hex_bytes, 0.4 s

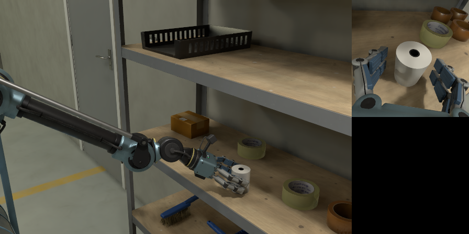R 199 623 1060, 89 45 6, 6 1 -100, 96. Camera 667, 0 36 93, 100 1 0

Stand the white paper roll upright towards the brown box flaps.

8058064BD7EA7D8805343
